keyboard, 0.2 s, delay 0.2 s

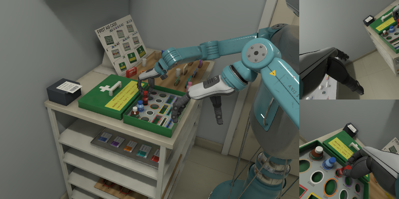R 8 590 949, 0 100 -1, -92 0 40, 13, tips 15 35 125, 22 62 125, 3 63 125. L 147 387 502, 0 100 0, 99 0 -12, 96, tips 15 12 123, 21 -106 124, 4 -106 125. Base. Camera 680, 2 55 83, 100 -4 0

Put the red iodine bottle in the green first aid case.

R> f5 s1 j1 x13
